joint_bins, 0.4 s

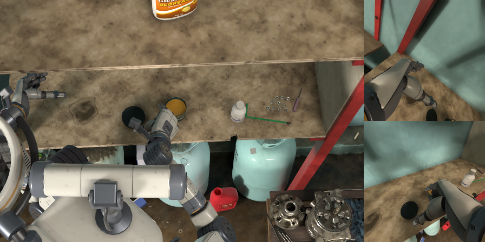R joints 34 -1 -71 108 1 -76 93, 354 211 92, 0 63 -78, 100 2 1, 63, tips 15 -6 125, 16 100 126, 6 44 74, -10 40 66, -22 39 60. L joints -19 5 94 137 71 -88 61, 221 449 197, 88 -29 -37, -19 -94 29, 96, tips 15 12 123, 21 -106 124, 4 -106 125, -13 -107 122, -28 -104 102. Torso joints 568. Camera -93 -308 1720, 29 25 -92, 67 -74 1

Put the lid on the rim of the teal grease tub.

128 125 126 119 132 131 123 166 128 128 128 128 128 128 128 128 128 128 128 128 128 128 128 128 128 128 128 128 128 128 255 128 128 128 128 128 128 128 128 128 128 128 128 128 128 128 128
